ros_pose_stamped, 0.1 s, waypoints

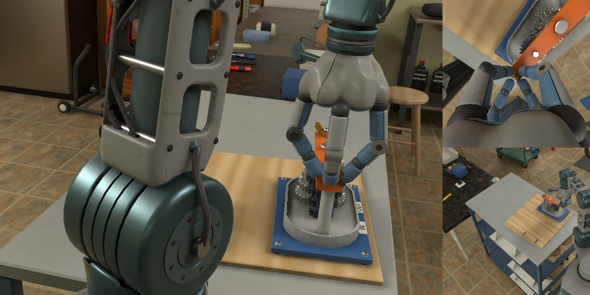R 446 -300 139, -1 0 -100, -14 -99 0, 21, tips 0 -20 158, 19 0 158, 0 20 158, -19 0 158. Base. Camera -221 -210 436, 92 8 -39, 11 -99 5
pose: {position: {x: 0.4459, y: -0.2999, z: 0.1391}, orientation: {x: -0.998, y: 0.070, z: 0.003, w: 0.001}}
gripper: {position: 0.0210}
thumb: {thumb_x: 0.0000, thumb_y: -0.0199, thumb_z: 0.1576}
index: {index_x: 0.0194, index_y: 0.0000, index_z: 0.1576}
middle: {middle_x: 0.0000, middle_y: 0.0201, middle_z: 0.1580}
ring: {ring_x: -0.0193, ring_y: 0.0000, ring_z: 0.1576}
base: {forward: 0.0000, left: 0.0000, turn_left: 0.000}

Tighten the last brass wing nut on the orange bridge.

pose: {position: {x: 0.4461, y: -0.3000, z: 0.1485}, orientation: {x: -0.997, y: 0.073, z: 0.003, w: 0.001}}
gripper: {position: 0.0895}
thumb: {thumb_x: 0.0000, thumb_y: -0.0567, thumb_z: 0.1559}
index: {index_x: 0.0491, index_y: 0.0000, index_z: 0.1577}
middle: {middle_x: 0.0000, middle_y: 0.0575, middle_z: 0.1550}
ring: {ring_x: -0.0490, ring_y: 0.0000, ring_z: 0.1577}
base: {forward: -0.0001, left: 0.0000, turn_left: 0.000}
